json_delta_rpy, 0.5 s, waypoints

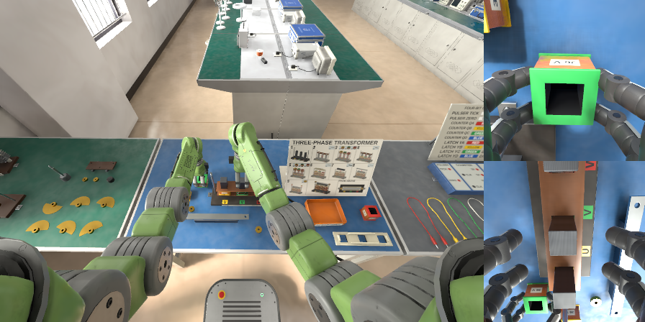R 544 -2 998, 0 0 -100, -100 1 0, 72, tips 18 -44 146, 18 44 147, -18 44 147, -18 -44 146. L 618 208 861, 0 0 -100, 100 -1 0, 45, tips 18 30 146, 18 -31 146, -18 -31 146, -18 30 146. Base. Head 0 52. Camera 110 1 1672, 61 0 -79, 0 -100 0

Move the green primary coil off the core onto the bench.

{"right": {"position": {"x": 1.0, "y": -0.3, "z": -76.0}, "rotation": {"roll": 0.1, "pitch": -0.1, "yaw": 0.0}, "grip": 0.49, "thumb": {"thumb_x": 0.0, "thumb_y": 5.0, "thumb_z": -7.0}, "index": {"index_x": 0.0, "index_y": -6.0, "index_z": -7.7}, "middle": {"middle_x": 0.0, "middle_y": -6.0, "middle_z": -7.7}, "ring": {"ring_x": 0.0, "ring_y": 6.0, "ring_z": -7.7}}, "left": {"position": {"x": 0.0, "y": 0.0, "z": -0.1}, "grip": 0.41, "thumb": {"thumb_x": -0.2, "thumb_y": 4.2, "thumb_z": 0.2}, "index": {"index_x": 0.0, "index_y": -3.4, "index_z": 0.3}, "middle": {"middle_x": 0.0, "middle_y": -3.5, "middle_z": 0.3}, "ring": {"ring_x": 0.0, "ring_y": 4.3, "ring_z": 0.3}}}
